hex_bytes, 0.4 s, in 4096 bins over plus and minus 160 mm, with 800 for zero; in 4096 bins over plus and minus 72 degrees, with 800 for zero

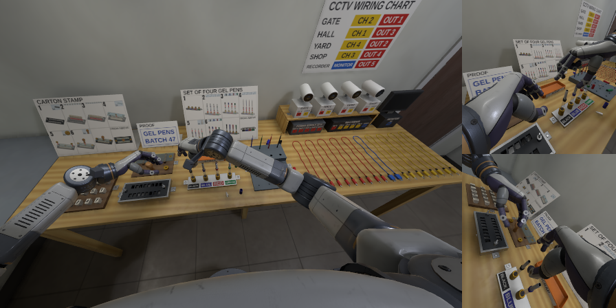R -177 483 396, -27 96 11, -75 -28 60, 50, tips 17 13 124, 19 88 128, 5 68 119, -10 40 66, -22 39 60. L -297 500 371, 72 68 12, -14 30 -94, 24, tips 15 -27 124, 21 -66 126, 4 -66 126, -12 -67 122, -27 -69 109. Base. Head -7 49. Camera 654, 0 75 66, 100 0 0

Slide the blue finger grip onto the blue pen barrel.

8008008008008008000007F77A87ED81D8357EF8038AB806800800800800800800800800800800800800BF9800800800800800800800800800800800800800800800800800800800800
